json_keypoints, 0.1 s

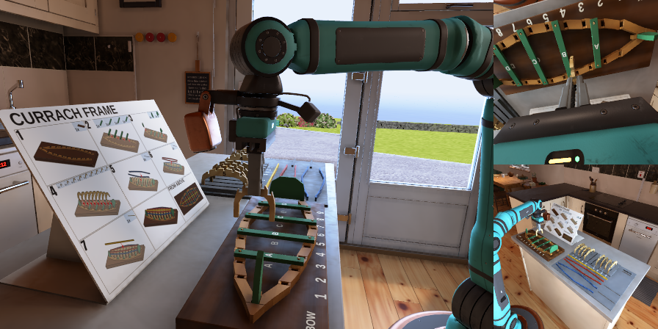R 641 289 140, 0 0 -100, 5 100 0, 5. Camera 573 828 309, 15 -96 -23, -99 -16 3
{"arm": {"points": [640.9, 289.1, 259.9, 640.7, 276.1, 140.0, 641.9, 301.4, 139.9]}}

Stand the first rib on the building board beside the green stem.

{"arm": {"points": [626.4, 350.5, 249.3, 625.2, 340.4, 129.3, 626.1, 360.4, 129.3]}}
